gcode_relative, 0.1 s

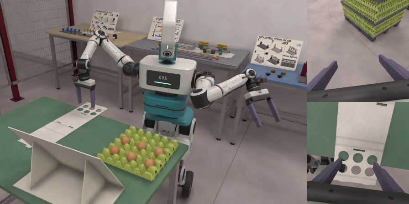R 262 -455 860, 0 0 -100, -18 -98 0, 95. L 293 590 970, 51 50 -70, 73 -68 4, 128. Base. Camera 1526 366 1613, -86 -26 -45, -31 95 4

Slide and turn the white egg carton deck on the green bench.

T1 G91 G1 X0.4 Y0.7 Z-2.4
